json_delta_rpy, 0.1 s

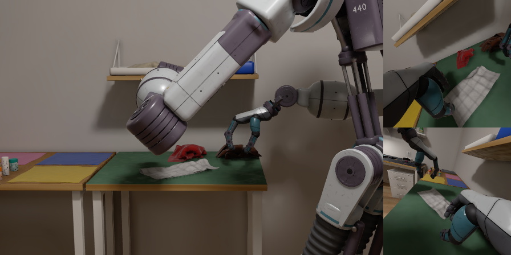R 489 -149 843, 2 37 -93, 91 37 17, 37, tips 21 30 153, 30 86 154, 6 87 155. L 611 104 901, 6 -2 -100, -88 47 -7, 43, tips 21 -27 153, 30 -90 155, 6 -90 155. Base. Camera -784 1398 1202, 69 -71 -14, -72 -70 -1

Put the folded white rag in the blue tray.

{"right": {"grip": 0.30}, "left": {"position": {"x": 1.2, "y": -3.7, "z": -2.9}, "rotation": {"roll": 0.3, "pitch": 0.1, "yaw": -3.1}}}
